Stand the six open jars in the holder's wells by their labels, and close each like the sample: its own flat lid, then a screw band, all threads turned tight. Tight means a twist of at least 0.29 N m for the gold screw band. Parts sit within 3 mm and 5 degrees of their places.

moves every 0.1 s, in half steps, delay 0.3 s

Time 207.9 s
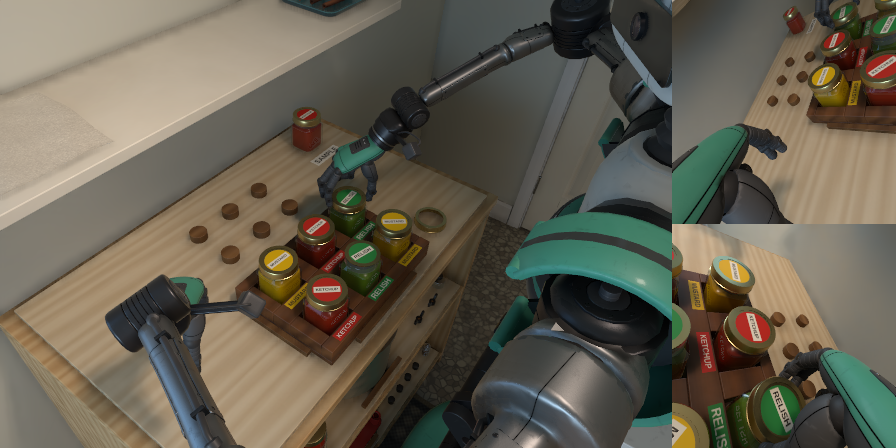C543 R515670454501600500400501497067t515509625i524590625m506590625r490540563l479539557e613588477 L459654356500600500515500401090t515506624i523401625m506401626r490460566l478461560e509594265

R500504498500600500500t503534494i498480499m500482497l500500498
R500504498500602498500t503530495i499483499m500485498r500501497l500501498e425512476
R500504498502604498500t502525497i499486500m500488499l500501498
R498504498502602498500t502521498i499488500m500490499r500501498l500501498
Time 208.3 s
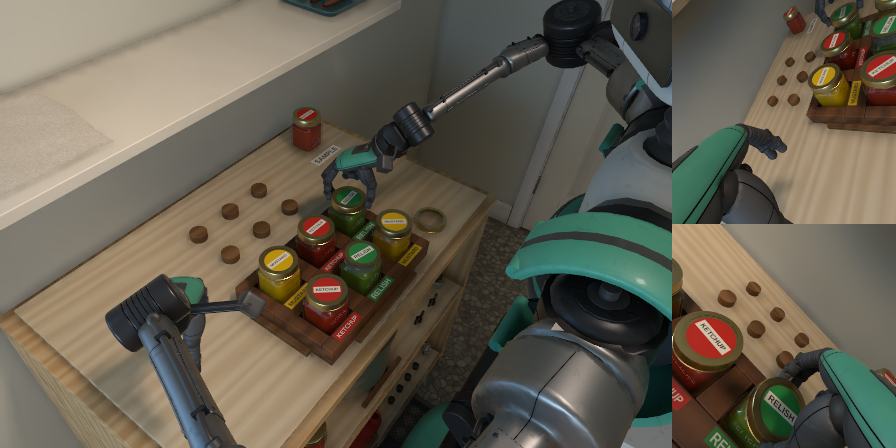C543 R515670453499600500416500554066t515507625i524589625m506588625r490540560l479540554e606593475 L459654356500600500515500401090t515506624i523401625m506401626r490460566l478461560e509594265

R498502498500602498500t502518499i499490500m500492499r500501498e420522458
R498502498500602498500t502516499i499491500m500493499l500501499
R498502498500602498500t503518499r499501499
R498502498500600498500t503522498i499489500m500491499r499502499e444526452
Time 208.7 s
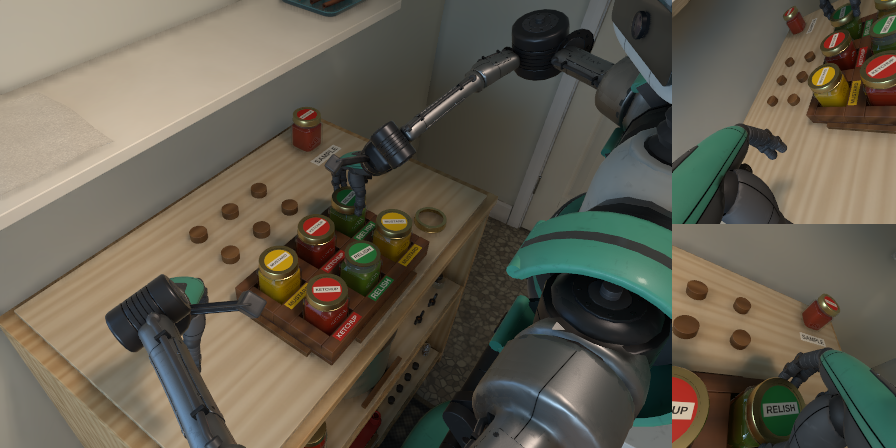C543 R515670453499600500475499597067t514506624i524588625m506588625r490541557l478541552e590597468 L459654356500600500515500401090t515506624i523401625m506401626r490460566l478461560e509594265

R500502498498588498500t504525498i499488500m500489499
R500502498498570498500t506526498i498487500e462500466
R500502500498542498500t510525498i498488500m499488499
R500502500500518498500t514524499i497488500
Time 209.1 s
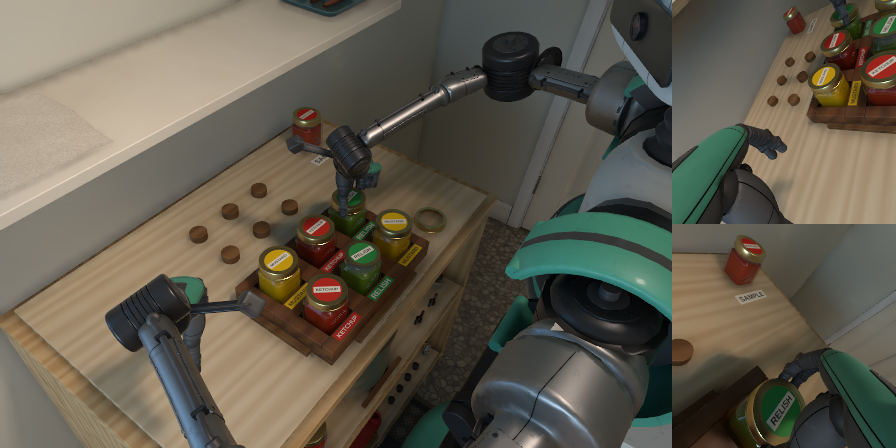C543 R515670453499600501545499589067t512506624i524588625m506588625r490542556l478542551e579603459 L458654356499600500515500401090t515506624i523401625m506401626r490460566l478461560e509594265

Rt518524498
hold
Rt513520499i497490500m499490499
R498500500t505507501i498496500m500496500
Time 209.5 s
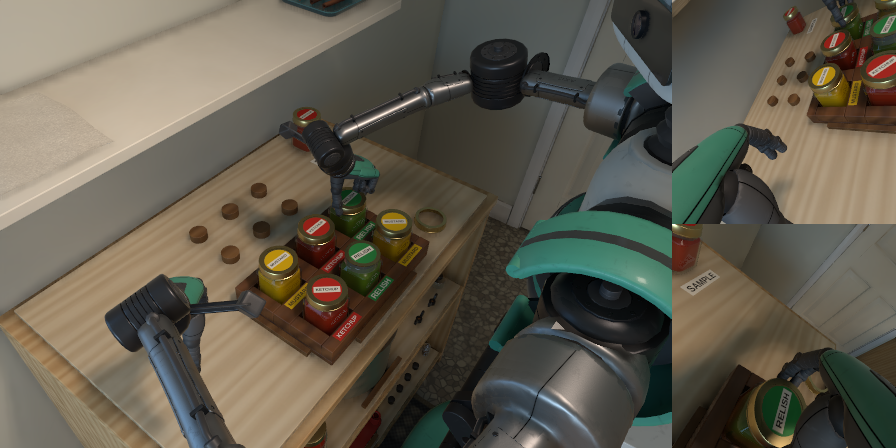C543 R515671453501600501565499576066t507507624i526588625m507589625r490543556l478542551e576603456 L459654356500600500515500401090t515506624i523401625m506401626r490460566l478461560e509594265

Rt499500500i500501500m500501500
R498498500t499499500m500501500e498488500
R500496500t500499500i500502500m500502500e496482501
R500490500t501498500i500502500m500502500e498478502
R502480502t502494500i500505500m500505500r500499501l500500501e501474504
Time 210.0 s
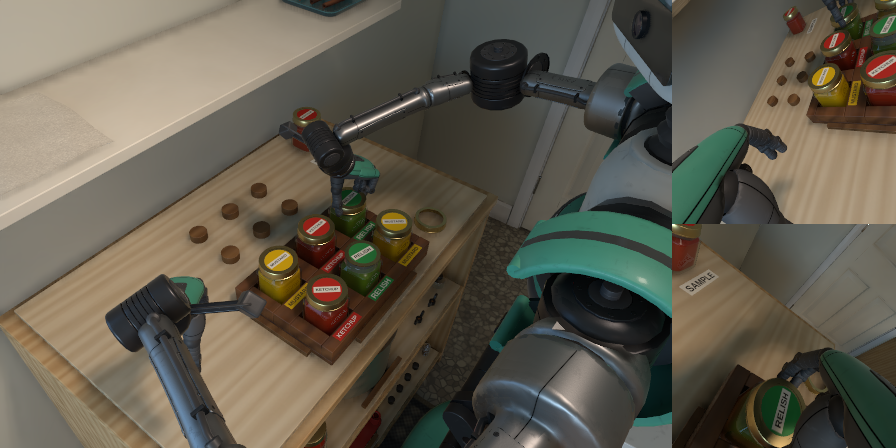C543 R515670453500600501565499576070t505505624i526589625m506590626r490543556l478542551e575602456 L459654356500600500515500401090t515506624i523401625m506401626r490460566l478461560e509594265

R515472508500494500500t506488500i499510500m500510500r500498504l501498503e513462516
R527468518500484500500t507486500i498512500m500513500l501497504e529450530
R536478524498460500500t506490500m500509500r500499507l500499503e548452543
R536492524498436500500t504496500i499504500r500499505l501498503e563460549
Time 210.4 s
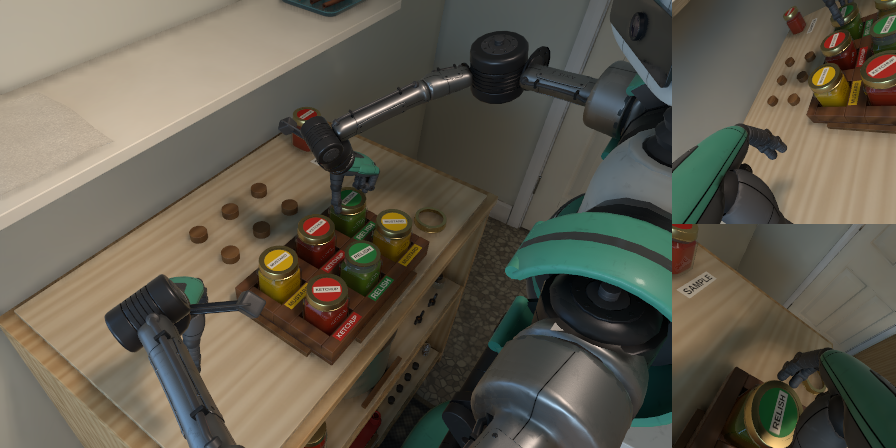C543 R515667453500600501566499575077t507502624i526593626m506594626r490542556l478542552e576597458 L458654356500600500515500401090t515506624i523401625m506401626r490460566l478461560e509594265

R541502526500420500500i499501500r500500504l500500504e577466550
R543508527500414500500t502500500r500500502l501500504e596478553
R547514525500410500500r500500502
R546520523500410500500
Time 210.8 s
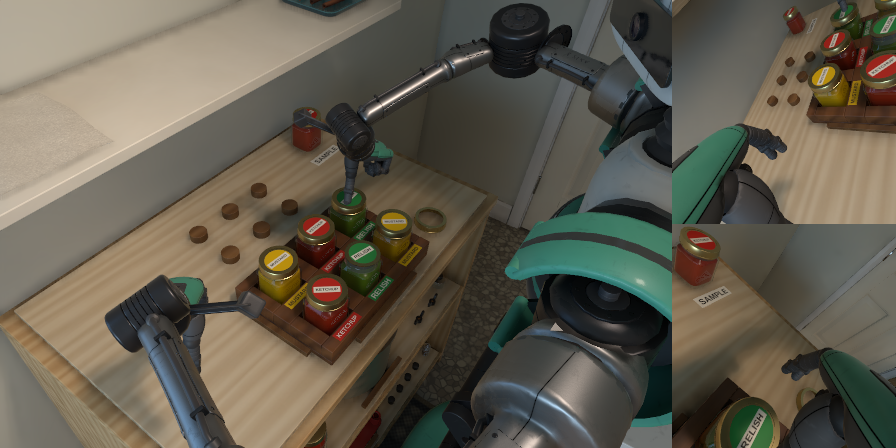C543 R522663458500600500536500593096t514490623i524604625m506604626r490540563l478539556e589588467 L458654356500600500515500401090t515506624i523401625m506401626r490460566l478461560e509594265

R547524517500412500500
R548528510498412502500r500500501e627500524
R550532506498410502500e634516513
R551534504500410502500e634530501
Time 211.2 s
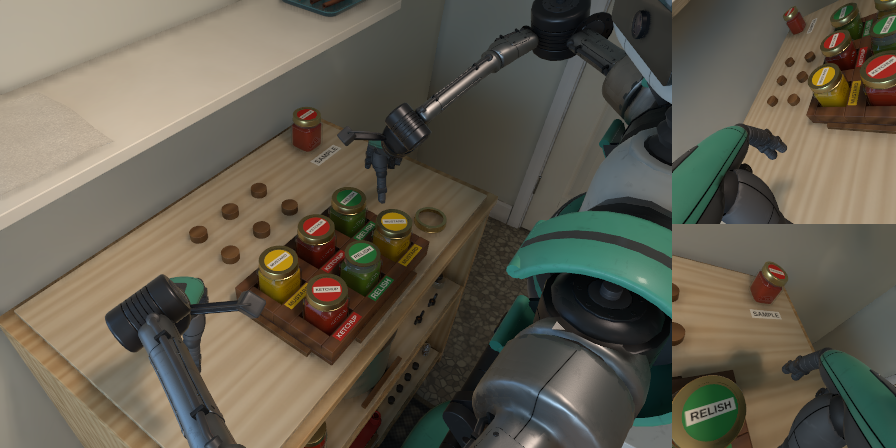C543 R531666463500600500472500596096t515490623i524604625m506604626r490540565l479539559e612587477 L459654356500600500515500401090t515506624i523401625m506401626r490460566l478461560e509594265

R551538504500412502500e628536489
R551538504498412500500e604526481
R545534505498422500500
R537528506500434502500
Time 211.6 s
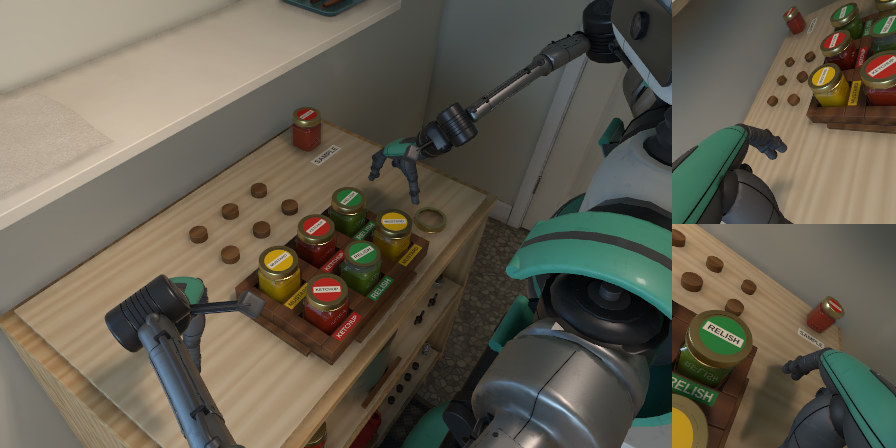C543 R542672464500600500419500559096t515490623i524604625m506604626r490540566l479539559e639592477 L459654356500600500515500401090t515506624i523401625m506401626r490460566l478461560e509594265

R534528507500440502500
R529526505500444500500
R527524506500446500500
R529522503500446500500e512510496
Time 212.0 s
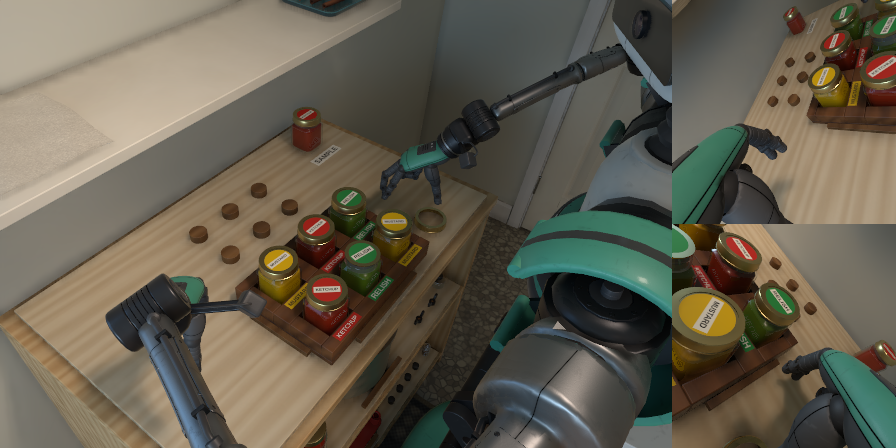C543 R552680465500600500400500502096t515489623i524604625m506604626r490540566l479539559e651593474 L459654356500600500515500401090t515506624i523401625m506401626r490460566l478461560e509594265

R531524501500444500500e510516496
R535528500500440500500
R529522501498446502500
R520518499498462502500
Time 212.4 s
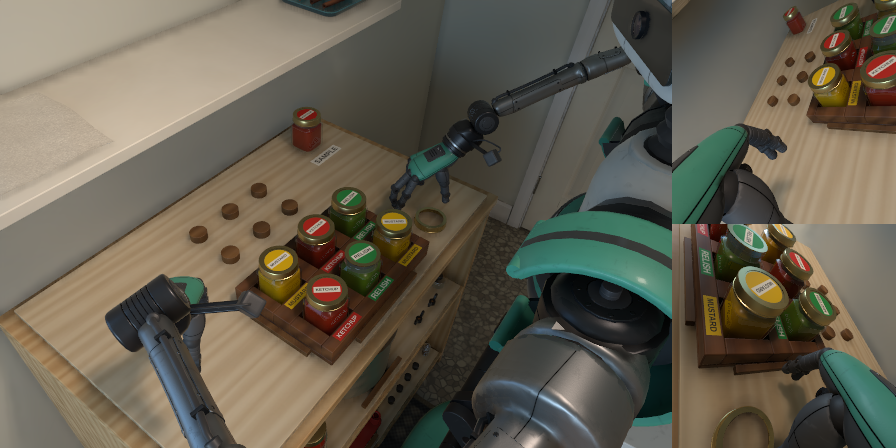C543 R559684466501600500407501464096t515489623i524604625m506604626r490540566l479539559e652595474 L459654356500600500515500401090t515506624i523401625m506401626r490460566l478461560e509594265

R510510498500478500500
hold
hold
R504522499t500506501i500498501m500498500
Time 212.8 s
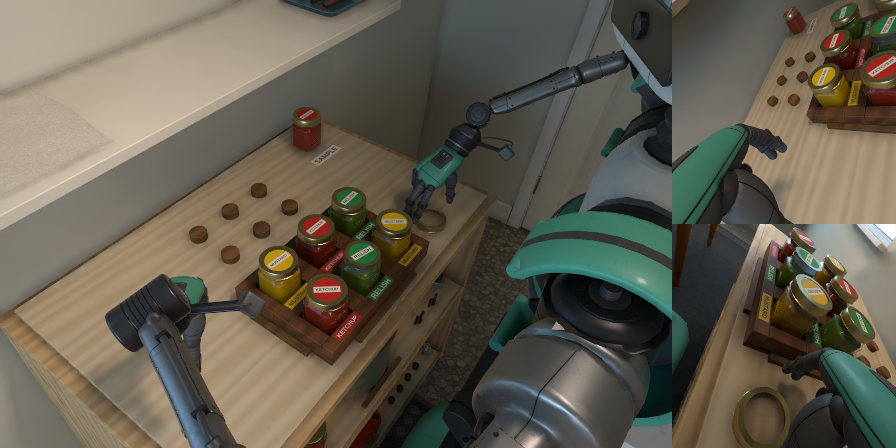C543 R563688466500600499420499440096t515489623i524604625m506604626r490540566l479539559e651597474 L459654356500600500515500401090t515506624i523401625m506401626r490460566l478461560e509594265

R504538499t500512501i500492500m500493499
R502536500t500515501i500489501m500489500
R500522500t500512500i500490500m500489500
Rt500509500i500490500m500488500
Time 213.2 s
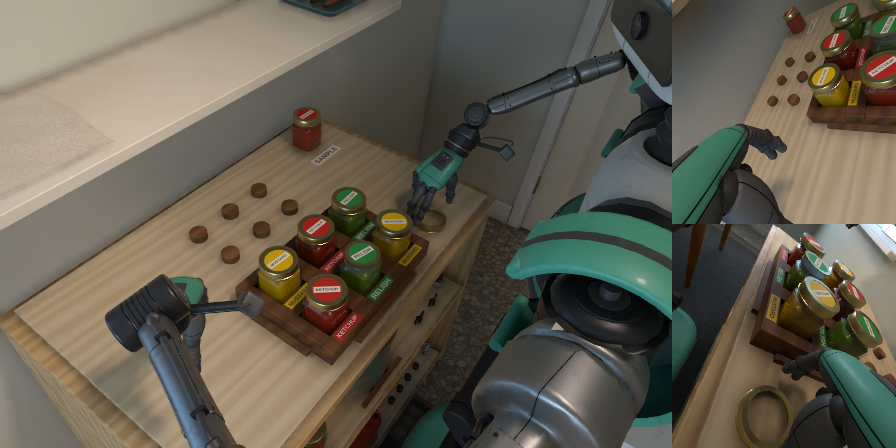C543 R564691466500600500422500438092t515495624i524600626m506602625r490540566l479539559e649598475 L459654356500600500515500401090t515506624i523401625m506401626r490460566l478461560e509594265

Ri500491500m500490500
Rt500510500i500498500m500497500r500500499
Rt501526497i499494500m500493499r500500497l500500498
Rt502540493i499488500m500487498
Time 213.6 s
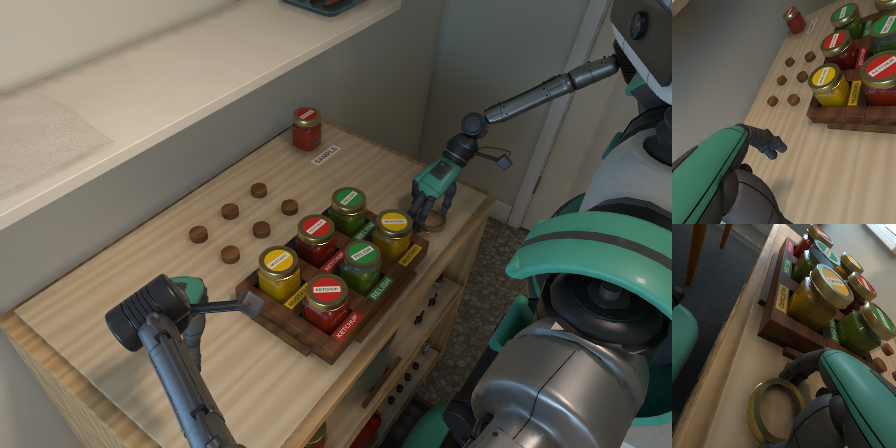C543 R563694466500600500422500438070t515505624i524589626m506589625r490540566l479539559e648599475 L459654356500600500515500401090t515506624i523401625m506401626r490460566l478461560e509594265

Ri499484500m499483498r500500497l501500497
Ri499480499m499480497r500500497
R500494500t503533494i499481499m500481497l501501498
R500480500500496500500t502529495i499483500m500483498r500500497l500500498
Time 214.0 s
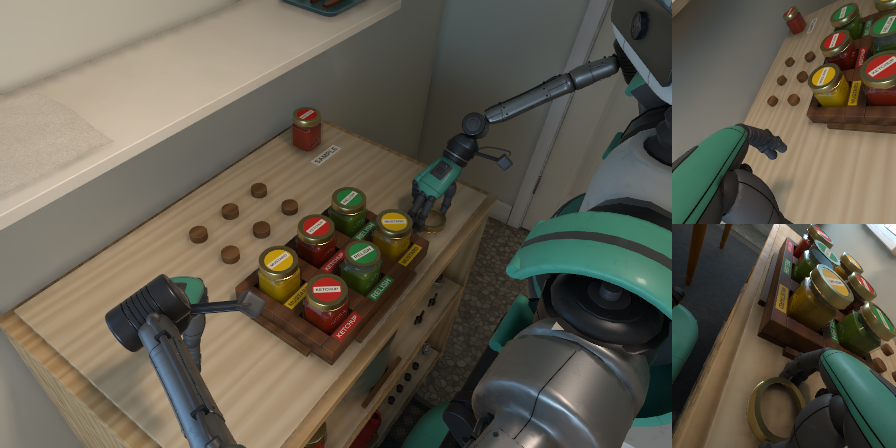C543 R563694466500600500422500438067t515510624i524591626m506591625r490540564l479539558e648599475 L459654356500600500515500401090t515506624i523401625m506401626r490460566l478461560e509594265

R494462491500476500500t502526496i499487500m500487498l500500498
R489446482500456500500t502522497i499490500m500489499r500501497l500500498
R479428469500438500500t501519498i499491500m500490499r500501497l500501498e465480512
R471420458500428500500t501518498m500491499l500501498e450474514
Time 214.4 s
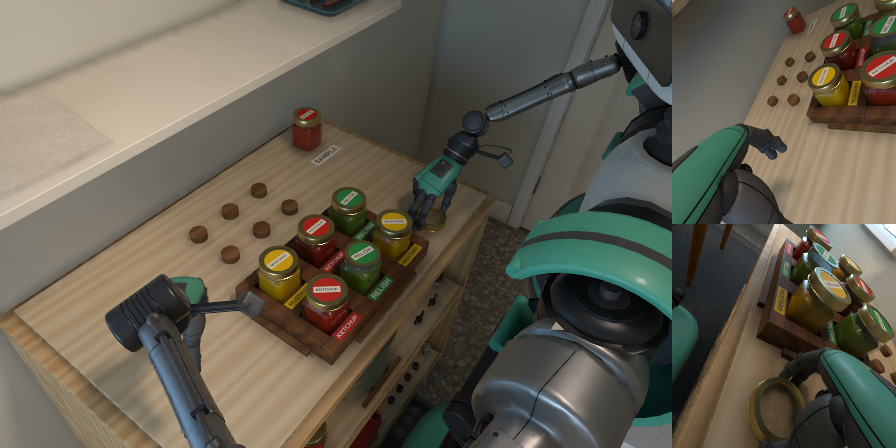C543 R564691465500600500423500436067t515509625i524590625m506590625r490540561l479540555e649598475 L459654356500600500515500401090t515506624i523401625m506401626r490460566l478461560e509594265

R466416453500424500500t501517498r500501498l500501498e434474515
R463420449500424500500t501517499i499491501
R458432442500422498500t501519498m500490499l500501499
R449448435500422498500t501521498i499490500r499501499
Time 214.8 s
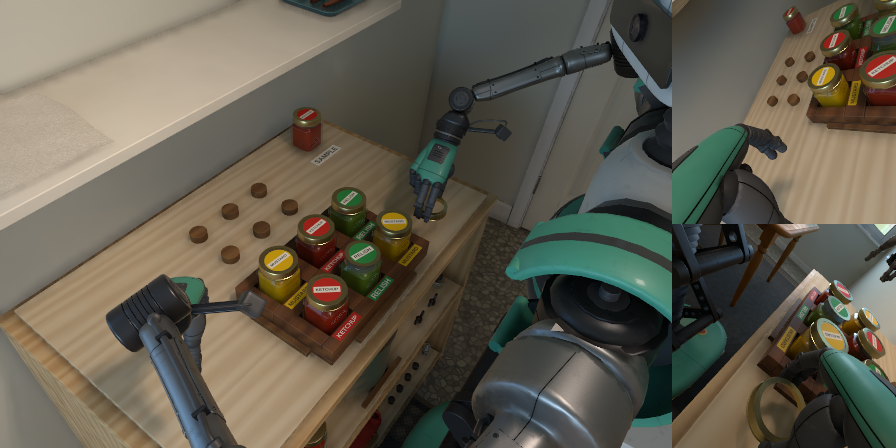C543 R558673457499600500466500406068t515508624i524591625m506591625r490541557l478541552e639593477 L458654356499600500515500401090t515506624i523401625m506401626r490460566l478461560e509594265

R439470427498422498500t501525497i499488500m500488499e369486489
R433488424498424500500t501528497i499486500m500486499r500502499e358492474
R431498422500426500500t501528496e360496460
R433504422500428500500t501527496e366502447
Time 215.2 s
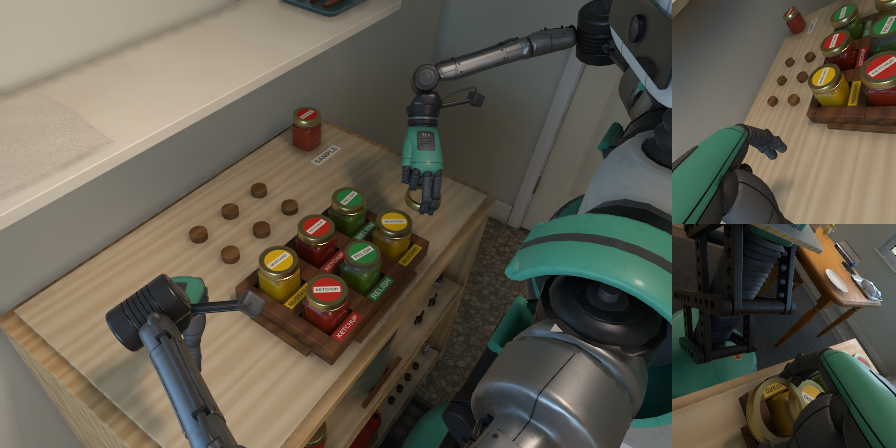C543 R549662446500600500516500401068t515508624i523590626m506590625r490542556l478542551e616590478 L459654356499600500515500401090t515506624i523401625m506401626r490460566l478461560e509594265

R431504422500428502500t501526496i499487500m500487498e374504433
R433508424500430502500t501525497e382508422
R440512433500438502500e398512419
R450514443500448500500t501523497i499488500m500488498e423510425
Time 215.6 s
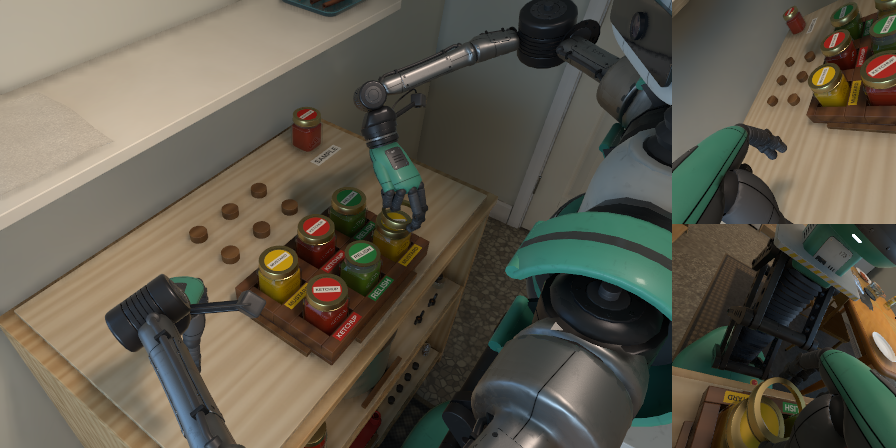C543 R534661430501600500565499424067t515509624i524590625m506590625r490543556l478542551e587591467 L458654356500600500515500401090t515506624i523401625m506401626r490460566l478461560e509594265

R467512461500464502500t501522498i499489500m500489499
R482510477500480502500t501521498i499490500
R492506491500490502500m500490499
R498504498
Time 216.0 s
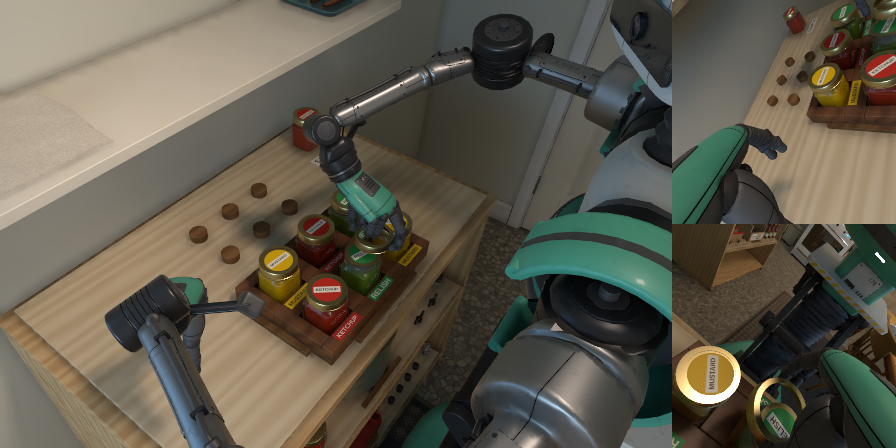C543 R522663415501600500591499460067t515508624i523590625m506590625r490543556l478542551e570593451 L458654356500600500515500401090t515506624i523401625m506401626r490460566l478461560e509594265

Rt501522498
hold
R500504500t501524497i499489500m500489499
R498516500m500488499
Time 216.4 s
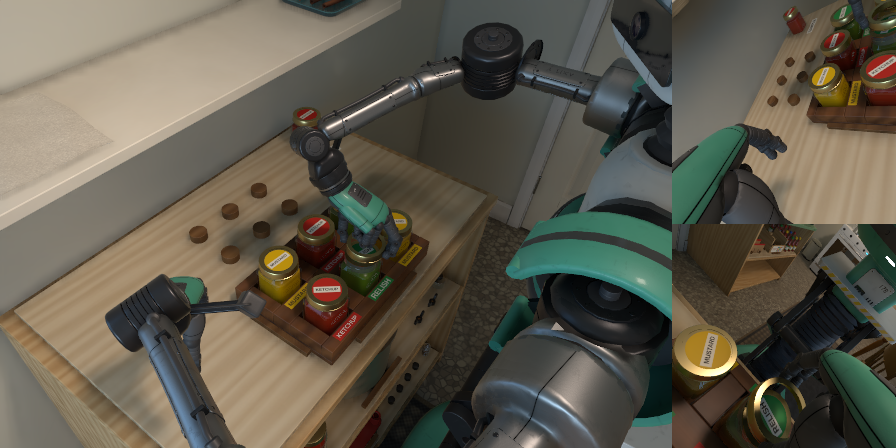C543 R521664414500600500593500464068t515508624i523590625m506590625r490543556l478542551e569594450 L459654356500600500515500401090t515506624i523401625m506401626r490460566l478461560e509594265

R496528499i499488500
R496528499
R498522500
R500518500
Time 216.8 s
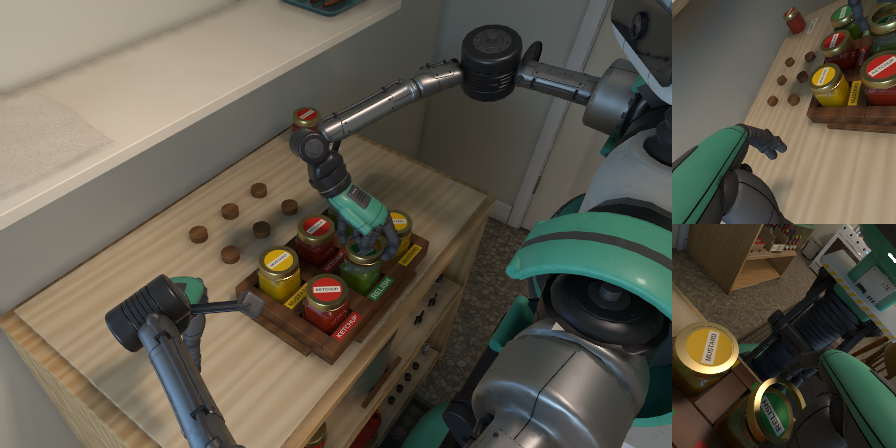C543 R520667414500600500593500464067t515508624i523590625m506590625r490543556l478542551e568595449 L459654356500600500515500401090t515506624i523401625m506401626r490460566l478461560e509594265

R500516502500504498500
R500514502500524498500t502522498i499489501m500489499
R500514502500550498500e520502525
R502512502500578498500e538500545
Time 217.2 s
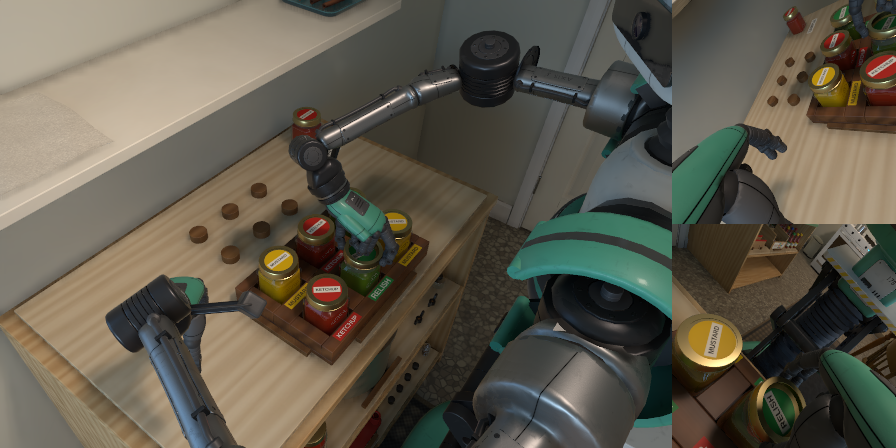C543 R520668414499600500592501461067t514508624i523590625m506591625r490543556l478542551e568597448 L459654356499600500515500401090t515506624i523401625m506401626r490460566l478461560e509594265

R502504502500596498500e556496560
R502504500500606500500t501524497i499488500m500489499
R502504500500608500500t502526497i499488500m500488499e578488566
R502504500500610500500t502527497i499487500
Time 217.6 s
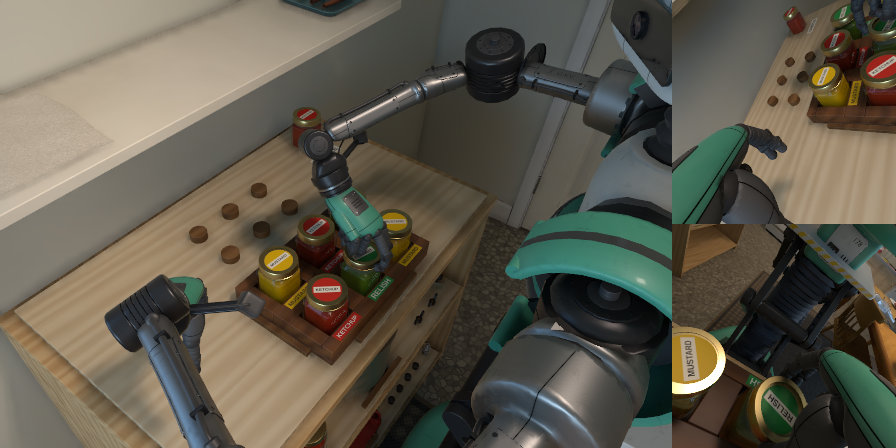C543 R520669414501600500563500423067t515508624i523590626m506590625r490543556l478542551e575597456 L458654356500600500515500401090t515506624i523401625m506401626r490460566l478461560e509594265

R502504500500610502500i499488500e579470552
R502504500500610502500t502526497
R502504500500604500500t502525497e548438523
R502504498498576500500
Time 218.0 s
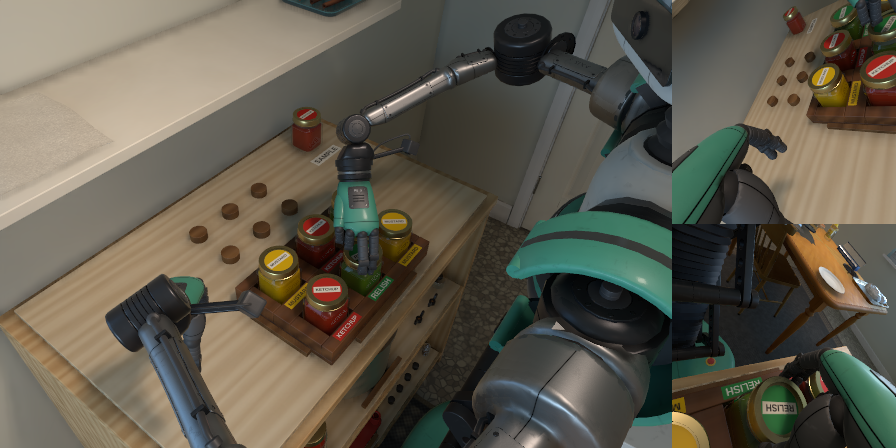C543 R520670415500600501481501402067t515508624i524590626m506590625r490543556l478542551e591594469 L459654356500600500515500401090t515506624i523401625m506401626r490460566l478461560e509594265

R500504498500544500500
R500504498500528500500t502524497i499489500m500489499
R500504500500526500500m500490499
R500504500500526500500e485446482
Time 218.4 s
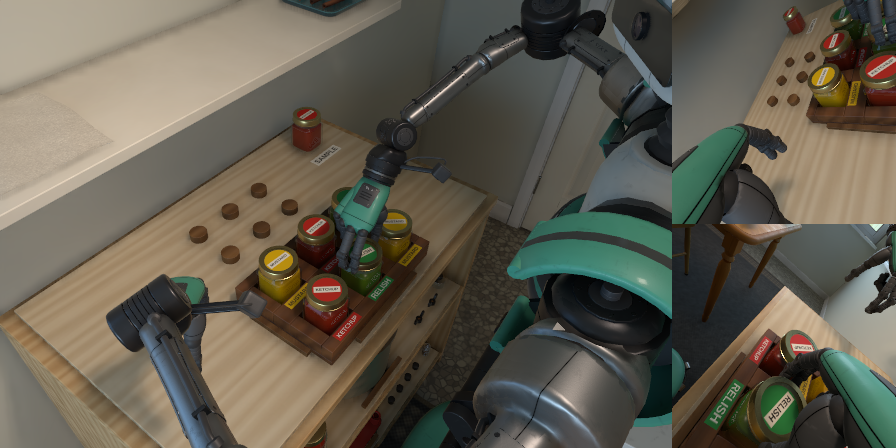C543 R520670415500600500437500422067t515508624i524590626m506590625r490543556l478542551e597584472 L459654356500600500515500401090t515506624i523401625m506401626r490460566l478461560e509594265

R499504496502524500500t502523497i499490500
R500504498502526500500
R500506500502526500500e457410438
R507506493499522496500e483462472
